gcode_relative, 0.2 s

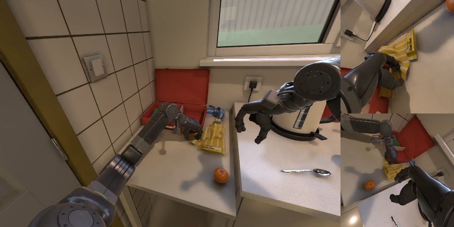R 514 142 1051, 0 0 -100, 43 90 0, 46, tips 15 17 124, 24 77 125, 6 78 125, -10 40 66, -21 39 60. L 574 399 856, 16 12 -98, -77 64 -5, 30, tips 15 -24 124, 24 -69 125, 6 -69 126, -10 -40 66, -21 -39 59. Base. Head 44 26. Camera 113 67 1338, 60 63 -50, 69 -72 -7

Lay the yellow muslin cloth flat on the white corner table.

T1 G91 G1 X0.0 Y0.0 Z0.0 A0.0 B0.0 C0.0 S45.7
T2 G91 G1 X0.3 Y0.4 Z-2.0 A0.0 B0.0 C0.0 S29.0
T2 M100 (thumb) 0.3 -1.1 -0.1
T2 M100 (index) -1.2 0.6 -0.1
